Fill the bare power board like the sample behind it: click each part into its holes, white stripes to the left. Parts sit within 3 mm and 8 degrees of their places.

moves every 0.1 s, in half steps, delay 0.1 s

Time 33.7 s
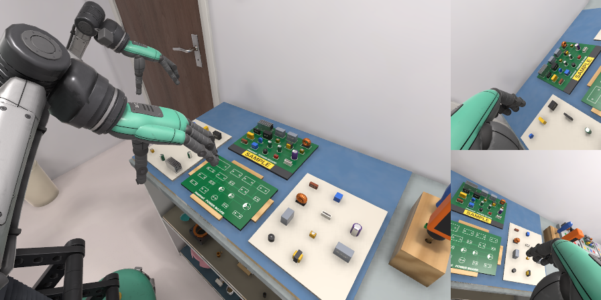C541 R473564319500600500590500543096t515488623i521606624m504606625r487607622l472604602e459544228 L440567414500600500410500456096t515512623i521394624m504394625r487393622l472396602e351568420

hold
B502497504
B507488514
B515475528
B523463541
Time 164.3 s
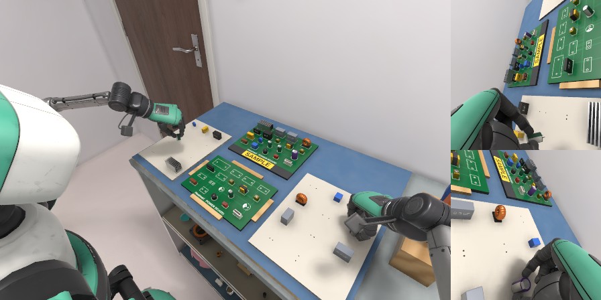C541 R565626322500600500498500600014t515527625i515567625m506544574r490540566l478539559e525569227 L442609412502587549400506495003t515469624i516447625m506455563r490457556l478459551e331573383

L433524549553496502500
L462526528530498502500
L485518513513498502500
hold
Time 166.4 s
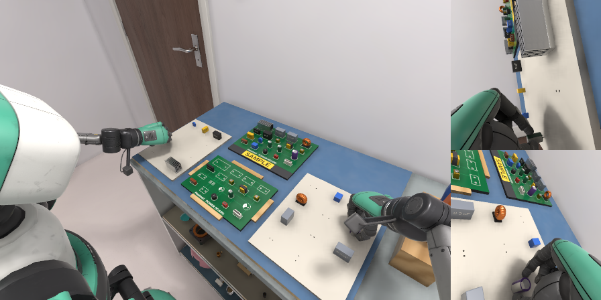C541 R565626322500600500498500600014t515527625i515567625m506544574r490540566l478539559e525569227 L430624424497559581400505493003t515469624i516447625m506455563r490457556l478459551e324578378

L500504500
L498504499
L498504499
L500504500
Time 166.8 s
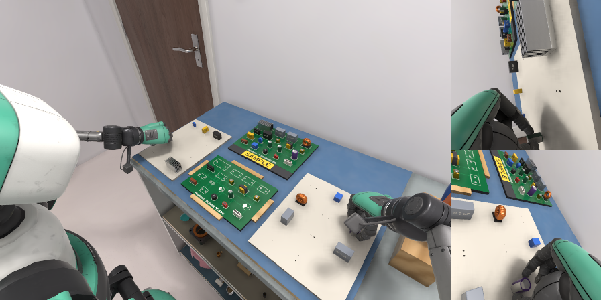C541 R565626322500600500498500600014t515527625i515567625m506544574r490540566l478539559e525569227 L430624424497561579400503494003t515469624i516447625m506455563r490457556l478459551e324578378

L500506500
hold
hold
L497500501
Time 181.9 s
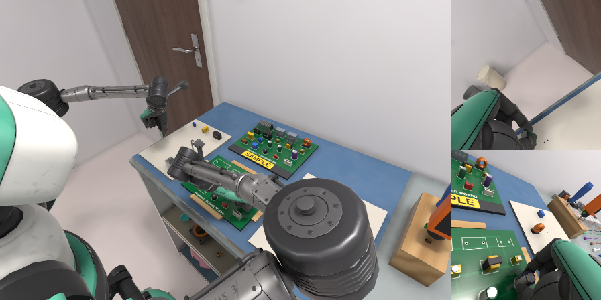C541 R501628344512599500599488503000t516541622i515562625m507545563r490543556l478542551e520556281 L428617425501600500573499431000t515462624i516443626m507455563r490457556l478458551e363564396

R504514497t502518492i505475489e498500504 Lr500501502
R501504498t501516494i504477491e496494504 Lm500501502l501501502
R501502498t501515495i504478492
Rt501514495i503481493 Lr500500501
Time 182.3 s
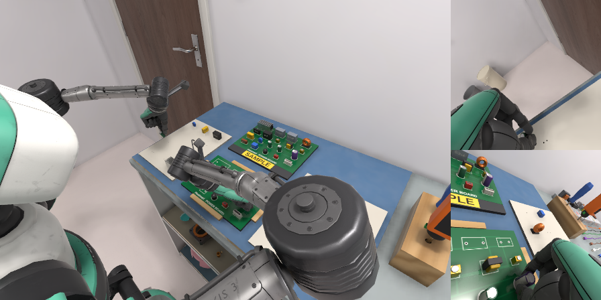C541 R501628344511599499599489503000t516540622i516561625m507545563r490543556l478542551e519555281 L429617425501600500573499431000t516459624i517447624m507456565r490458558l479459553e363564396

Rt501513495i503483494 Lt500496499i500503500
R500504500 Lt499502501i499497502m499500509r500502508l500502507
Rt501513495 Lt499499501i499499502
Rt501512496 Li500502501
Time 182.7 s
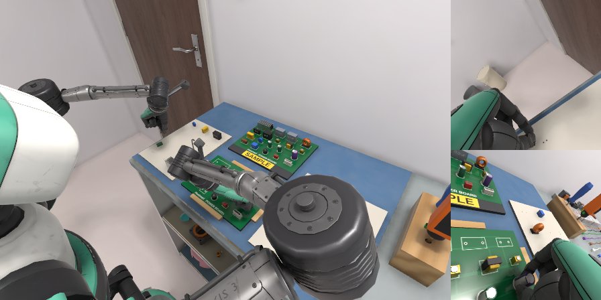C541 R501628344511599498599489503000t516540622i516561625m507545563r490543556l478542551e519555281 L429617425501600500573499431000t515459624i516445626m506457572r490460564l479461558e363564396

Rt501506498i501491497 Lt500501500i500503500
R500500500t501500500i499500500 Lt500494498i501508497m500500499r500500499l500500499
Rt500499500i499501500 L502500501t501488496i502513495m500500497r500500497l500500497
Rt500498500i500501500 L500500500t501490497i502507497l501500497
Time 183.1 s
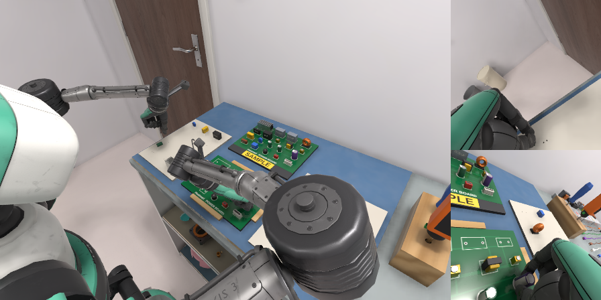C541 R501628344511599498599489503000t516538623i515563625m507545563r490543556l478542551e519555281 L429617425501600500573499431000t514458624i517452624m506456573r490460565l479461559e363564396

Rt500497500i501502500m500500501 Lt501499500i500497501m500500497r500499497l500500498
Rt500495500i501503500r500500501l500499501 Lt504501500i500492502m500500499r500499500
Rt500487501i500509500m500499505r500498504l500498504 Lt503504501m500500501r500500502l500500501
Rt499487502i499507500m500498507r500497506l501497505 Li500493502m500500503l500500502
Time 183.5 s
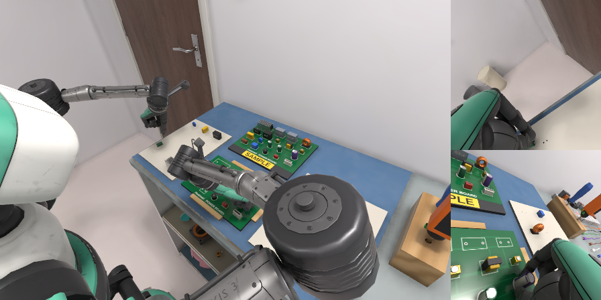C541 R501628344511599498599489503008t516533623i516567625m507544564r490543557l478541552e519555281 L429617425501600500573499431000t512458624i518452625m506456571r490459563l479461557e363564396

Rt499488502i499504500m500498507r500497507l501498506 Lt502500499i501496501r500500502
Rm500500506r500499506l501499505 Lt501499499i501496501
Rt500494501 Lt500497498i501499500
Rm500501503l500500502 Lt501491496i502505497m500500497r500500497l500499498
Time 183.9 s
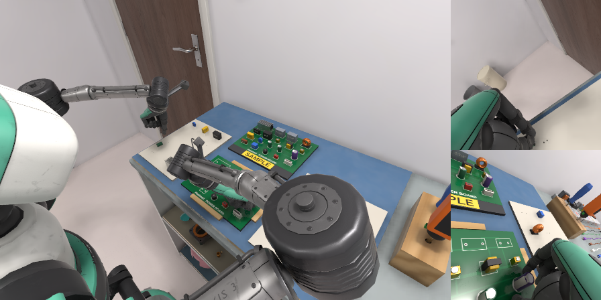C541 R501627344511599499599489503018t515524624i515571625m507543572r490540565l479539558e519555281 L429617425501600500573499431000t513459623i519452625m506456573r490460565l479461559e363564396

Rt500496500r500500501 Lt501490496i503505497l501500497
Lt501494497i502501499m500500497l501499497
R501496498t500499500 L497498496t500500499i501495501l501500499
R500476500e496482496 L491500487t500510502i500487504m500500501r500500501l500500501e490490497
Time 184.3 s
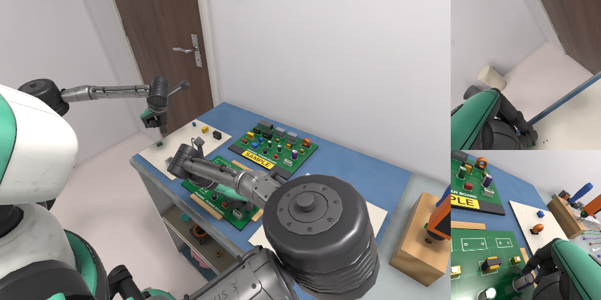C541 R501627344511599498599489503022t515521624i515571625m507544574r490540566l479539559e519555281 L428617425501600500573499431000t512453620i521458623m506456570r490460562l480460556e362564396

R513448502500506500500e490456488 L483500476t499521503i499476505m500500503r500500502e480486495
R533426501502516501500t500501500e492450476 L478498469t499524502i499471504m500500504l500501502e476494495
R564430503503528504500e499468470 L475498465t501517501i499478502r500500502l500500502e477498493
R598456505502542505500e508494475 L479500467t501507501i498490499r500500502l500500502e479498494
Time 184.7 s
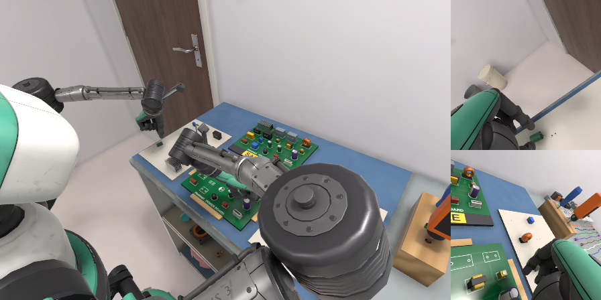C541 R508615344510600498599490493022t515521624i515571625m507544574r490540566l479539559e518547276 L424616419502600500573499431015t510475622i520433628m506456574r490460564l479461558e358562395

R624486506501550507500e511512487 L483500471t502501501i498498499e484494496
R633508506503554508500e510522498 L489500481t502499501i498501499l500500501e487494498
R631518506504552504500e507530508 L492500489t502498500i499502499e493492496
R628524504505550503500e505536521 Li498502499
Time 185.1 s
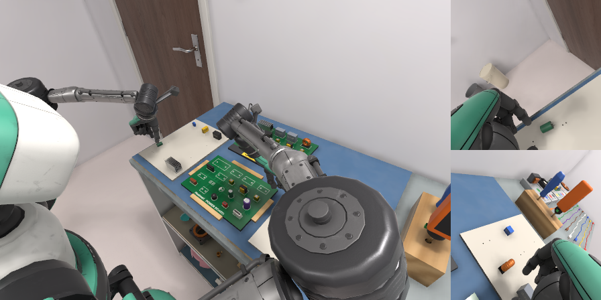C541 R534615345503600497590496457021t515521624i515571625m507544574r490540566l479539559e520551275 L422616415501600500573499431017t513476624i518431626m506456574r490460566l479461559e355561394

R626528503505546503500e502538528 Lt501498500
R623532504505540503500e498542535
R607532505504528502500e494538535 Lt501499501
R577526503503516499500e494530530 Lt501499501i499500500
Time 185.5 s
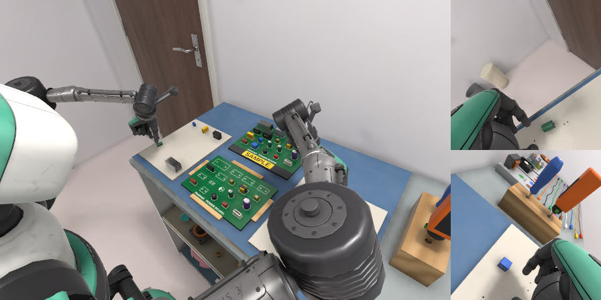C541 R558621346499600499574500433021t515521624i515571625m507544574r490540566l479539559e520559282 L422617415501600500573499431015t514474624i516432626m506456574r490460566l479461559e355561394

R546514503
hold
R502502501
hold
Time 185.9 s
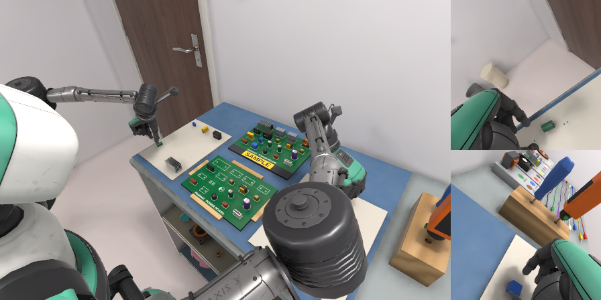C541 R564623346500600500573500431021t515521624i515571625m507544574r490540566l479539559e519561284 L422616415501600500573499431014t514473624i516432626m506456574r490460566l479461559e355561394

R499500502500500500500
hold
hold
L498500504506502492500t501498499i500503499
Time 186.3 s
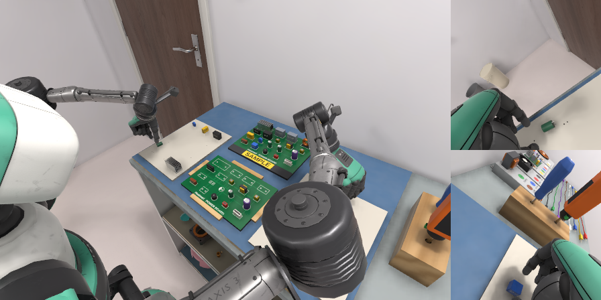C541 R564623346500600500573500431021t515521624i515571625m507544574r490540566l479539559e519561284 L422617415501600500573499431014t514473624i516432626m506456574r490460566l479461559e355561394

L496504509518504482500t501493498i500507498m500500499r500500499l500500499
L491510509534506468500t501498500i500503500m500501500r500500501l501500500
L487514507545508455500t500495499i500505499m500500499r500500499l500500499
L489518504549512446500t501492498i501508498m500500497r500500497l500500497
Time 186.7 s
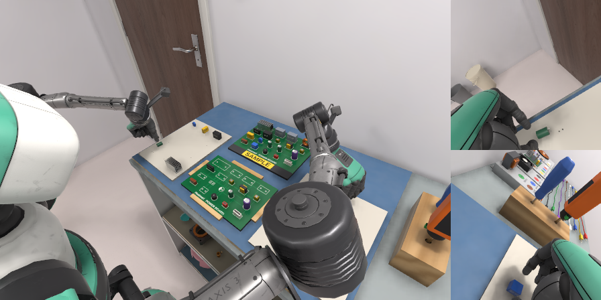C541 R564623346500600500573500431021t515521624i515571625m507544574r490540566l479539559e519561284 L421618418522595521570500428007t515469624i516436625m506457574r490460566l479461559e344566391

L492522503548512448500t500502501i499497501m500500501r500500501l500500501
L495524502536508460500r500500501
L496524503521504475500t499507502i499493502m500500502l500500502
L498516504510502489500
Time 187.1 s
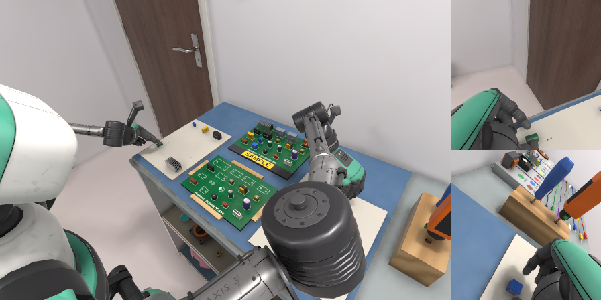C541 R564623346500600500573500431021t515521624i515571625m507544574r490540566l479539559e519561284 L421622419549577541565500424010t515470624i515434626m506457574r490460566l479461560e330575383

hold
hold
L498498499500500500500
hold
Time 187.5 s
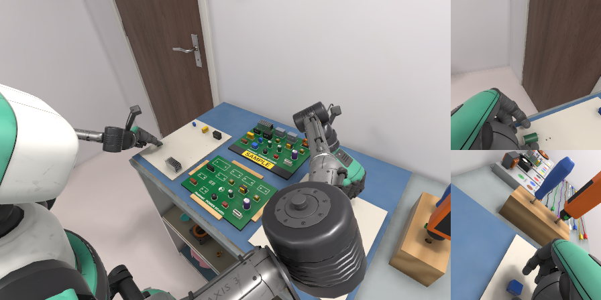C541 R564623346500600500573500431021t515521624i515571625m507544574r490540566l479539559e519561284 L420623419550576542565500424011t515471624i515434626m506456574r490460566l478461559e330575383

hold
L499510502
L498518504503500499500
L498522504
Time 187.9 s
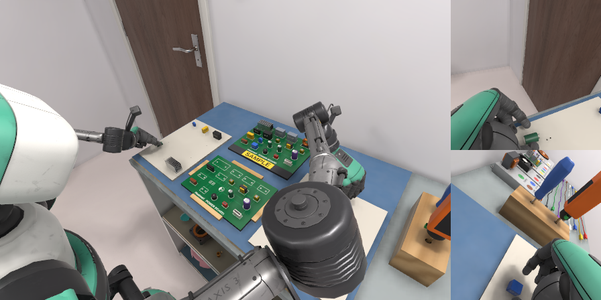C541 R564623346500600500573500431021t515521624i515571625m507544574r490540566l479539559e519561284 L420625420550575543564501424011t515471624i515434626m506456574r490460566l478461559e330576383

L499518502
L500512500
L500506500
hold
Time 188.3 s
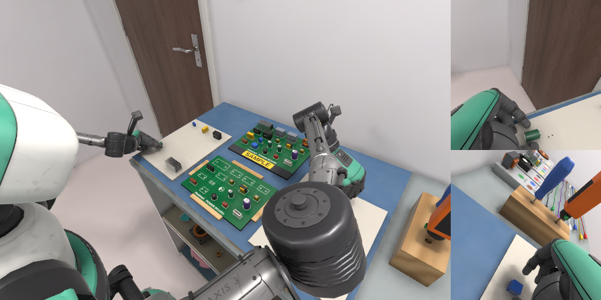C541 R564623346500600500573500431021t515521624i515571625m507544574r490540566l479539559e519561284 L420627420550575543564501424011t515471624i515434626m506456574r490460566l478461559e330576383

hold
Lt500494500i500506500
L502500501
Li500507500
R500500500 Lt500494500i500507500
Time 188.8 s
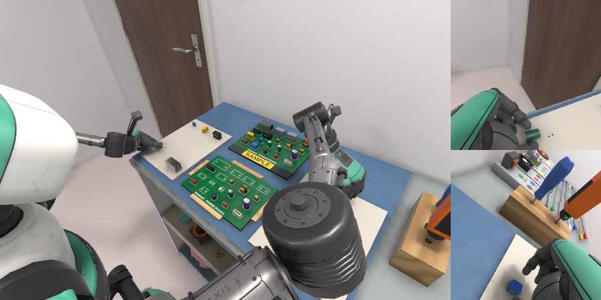C541 R564623346500600500573500431021t515521624i515571625m507544574r490540566l479539559e519561284 L420627420551575543564501423005t515468625i516439626m506456574r490460566l478461559e330576383

Lt500495500i501507500
Lt500495500i501508499
Lt500494500
L501502503t500493500
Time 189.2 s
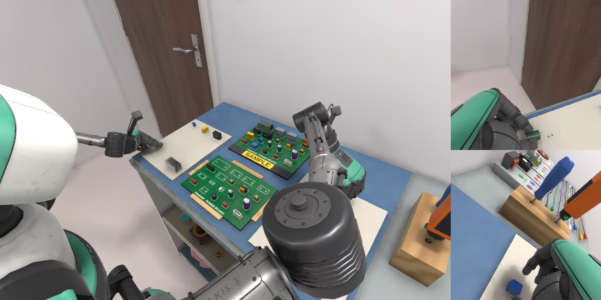C541 R564623346500600500573500431021t515521624i515571625m507544574r490540566l479539559e519561284 L420627420550575543564501424000t515464625i516445626m506456574r490460566l478461559e330576383

L501498503t500497499i500504499
L503492504t501493497i501508498m500500499r500500499l501500499
L503482504t500493496i501509497m500500497r500500497l501500498
L502474501t501490497i502509497l501500497
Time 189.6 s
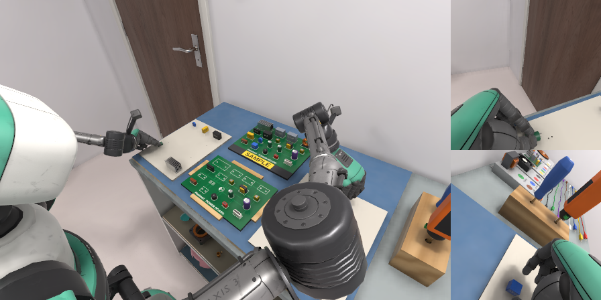C541 R564623346500600500573500431021t515521624i515571625m507544574r490540566l479539559e519561284 L420625420550575543565501424000t515460624i517450625m506456574r490460565l479461559e330576383

L500468500t501491497i502509497m500500497r500500497
L501468498t501490497i501510496m500500497r500500497l500500497
L501480498t501489496i501511495m500500497r500500497
Lt502487496i502512495m500500497r500500497l501499498
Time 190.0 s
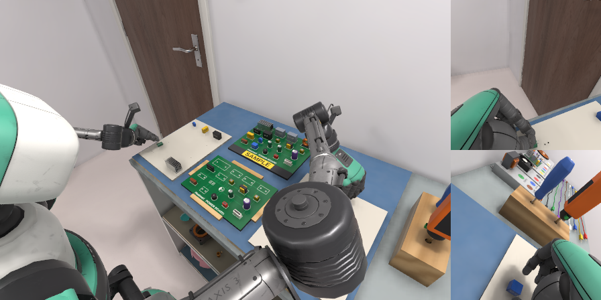C541 R564623346500600500573500431021t515521624i515571625m507544574r490540566l479539559e519561284 L420619420550575543565501424000t514459624i517450625m506456570r490460562l479461556e329575382

Lm500500497r500499497l501499498
Lm500500497l501499498
Lt502492497i500510496
L498500499t501498498i499504498m500500501r500500501l500500501
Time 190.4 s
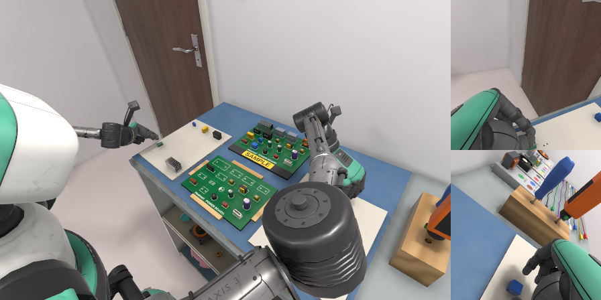C541 R564623346500600500573500431021t515521624i515571625m507544574r490540566l479539559e519561284 L421619420550575543565501424000t514458624i519449626m506456566r490459558l479460553e329575382

L500502500t501508499i498493500m500500505r500501504l499500503
L500506500t501513500i498485500m500501507l500501504
L500508500t500513501i498485501m500500506
L498510499t500509501m500500502r500500502l500500502
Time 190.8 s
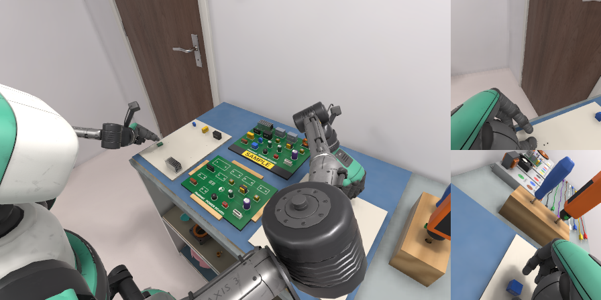C541 R564623346500600500573500431021t515521624i515571625m507544574r490540566l479539559e519561284 L421620420550575543564501424007t515469624i516438625m506457572r490460562l479461556e329575382

L498510499500498500500t500503500m500500502r500500502l500500502
L498512499r500500502
L498510499r500500502l500500502
L498508499r500500502
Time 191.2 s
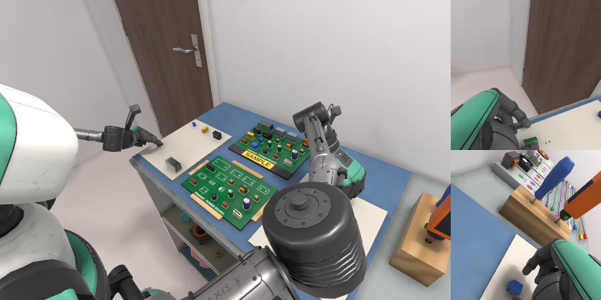C541 R564623346500600500573500431021t515521624i515571625m507544574r490540566l479539559e519561284 L420623420550575544565501424012t515472624i516434626m506457574r490460565l479461559e330576383

L497504501l500500501
hold
L500500500
hold
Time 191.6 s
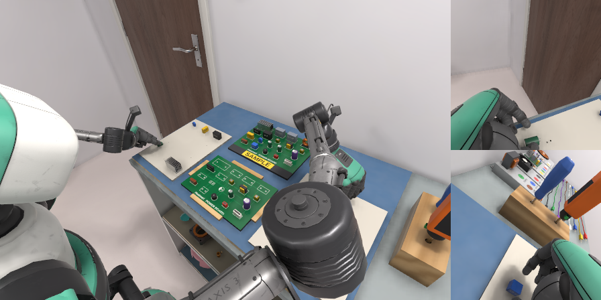C541 R564623346500600500573500431021t515521624i515571625m507544574r490540566l479539559e519561284 L420623420550575544565501424012t515472624i516434626m506457574r490460566l478461559e329576382

Lt500500501
L500502500t500499501i499501500
L501510498499502502500t500499500i500504499
L501518498499504502500t500498500i500501500
L501520498
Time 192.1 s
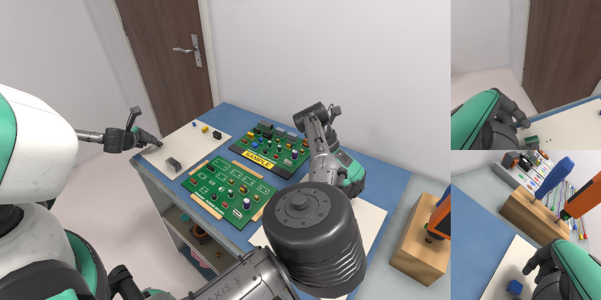C541 R564623346500600500573500431021t515521624i515571625m507544574r490540566l479539559e519561284 L420625420550575543564501424010t515472624i515436626m506457574r490460566l478461559e330576383

L500516500
L500510500
L498506499
hold
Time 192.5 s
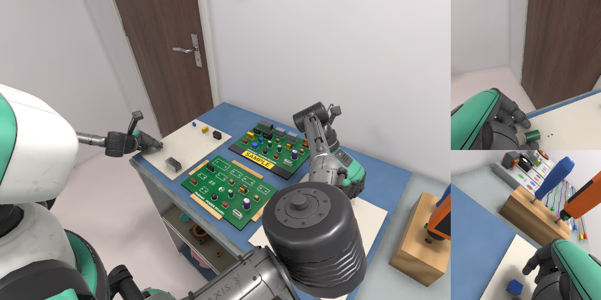C541 R564623346500600500573500431021t515521624i515571625m507544574r490540566l479539559e519561284 L420627420550575543564501423009t515470624i516435626m506457574r490460566l478461559e330576383

L500504500
hold
hold
Lt500498500i500505500
Lt500495500i500507500
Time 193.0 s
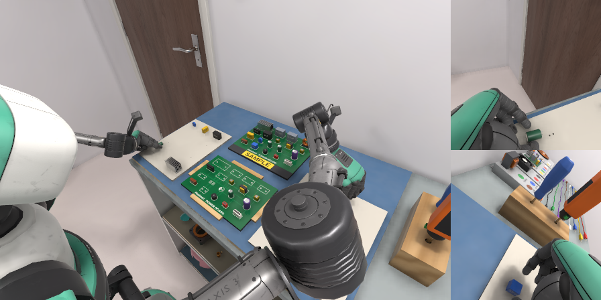C541 R564623346500600500573500431021t515521624i515571625m507544574r490540566l479539559e519561284 L420627420550575543564501423009t515470624i516435626m506457574r490460566l478461559e330576383

Li500508499
Lt500495500i501509499
Lt500494500i501508499
Li501506500
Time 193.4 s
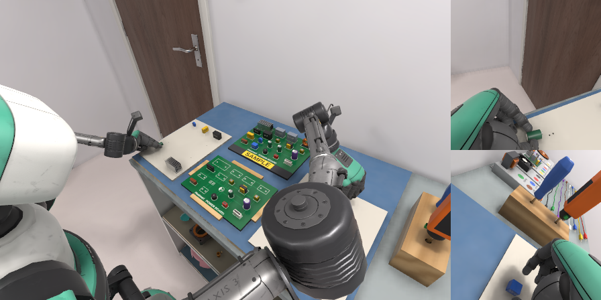C541 R564623346500600500573500431021t515521624i515571625m507544574r490540566l479539559e519561284 L420627420550575542564501423002t515467625i516443626m506457574r490460566l478461559e330576383

Lt499494499i500506499
Lt499493499
L503506504t499493499
hold
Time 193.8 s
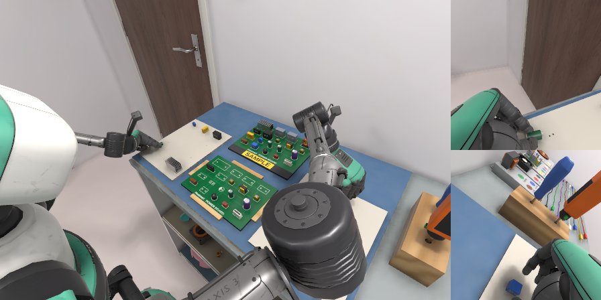C541 R564623346500600500573500431021t515521624i515571625m507544574r490540566l479539559e519561284 L420627420550575543564501423000t515464625i516446626m506457574r490460566l478461559e330576383

Lt500495499i501506499
Lt501491497i502510497m500500498r500499498l501500499
Lt501490496i502511496m500500497r500500497l501500497
Lt501489497
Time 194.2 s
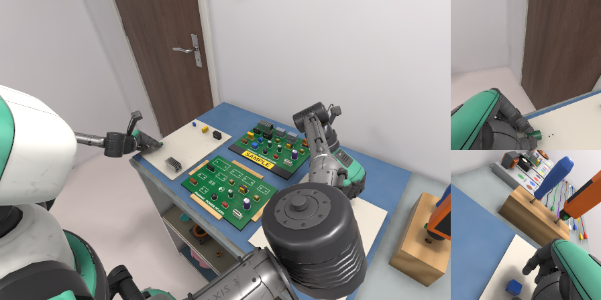C541 R564623346500600500573500431021t515521624i515571625m507544574r490540566l479539559e519561284 L420627420550575543564501423000t515463625i517448626m506456574r490460565l479461559e330576383

Lm500500497r500500497
Lt500492498i500503499m500500497r500500497l500500498
L502516501497502501500t501494499i500498501m500500497r499499498l500499498
Lt503494499i499494502m500500499r499499500l500499500
